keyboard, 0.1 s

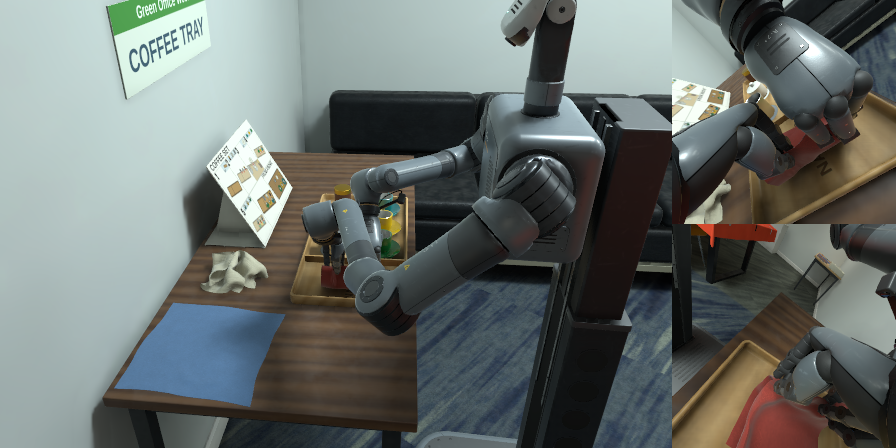R 83 785 1164, 4 100 -1, -12 0 -99, 0, tips 15 33 123, 24 49 125, 6 50 125, -13 48 121. L -9 784 1178, 5 100 -1, -13 -1 -99, 0, tips 16 -35 124, 24 -51 125, 6 -52 125, -13 -48 121. Base. Camera 868, -1 49 87, 100 2 0

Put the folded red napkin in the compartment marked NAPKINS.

R> a1 f5 s4 L> f5 s4
